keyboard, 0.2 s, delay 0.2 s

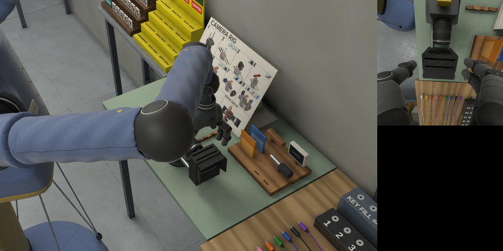R 43 1148 1075, 0 100 0, 84 -1 54, 110, tips 0 -67 177, 15 65 178, -15 65 178. Base. Camera 1342, -1 70 71, 100 1 0

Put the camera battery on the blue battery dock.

> a16 r14 w35 q7 x30 thumb 0 1 0 index 0 -6 0 middle 0 -6 0
